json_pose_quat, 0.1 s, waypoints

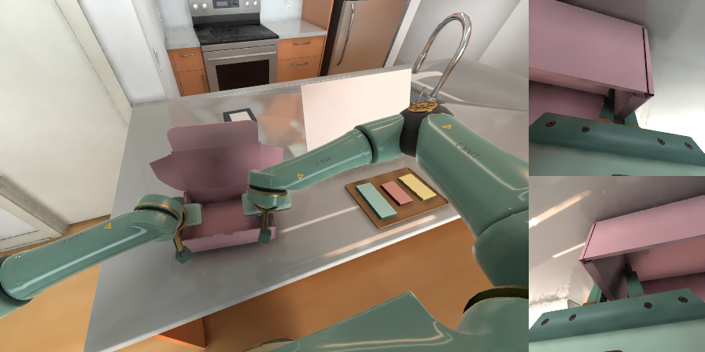R 430 -131 29, 34 -10 -94, 15 99 -5, 28. L 481 81 31, 55 -8 -83, 14 99 0, 9. Base. Camera 124 -25 521, 65 -22 -73, -32 -95 0
{"right": {"position": [0.430, -0.131, 0.029], "rotation": [0.176, 0.072, 0.981, -0.039], "gripper": 0.028}, "left": {"position": [0.481, 0.081, 0.031], "rotation": [0.288, 0.068, 0.955, -0.019], "gripper": 0.009}, "base": [0.000, 0.000, 0.000]}

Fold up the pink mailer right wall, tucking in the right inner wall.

{"right": {"position": [0.427, -0.140, 0.023], "rotation": [0.174, 0.067, 0.981, -0.046], "gripper": 0.015}, "left": {"position": [0.481, 0.080, 0.027], "rotation": [0.296, 0.069, 0.953, -0.016], "gripper": 0.006}, "base": [0.000, 0.000, -0.001]}
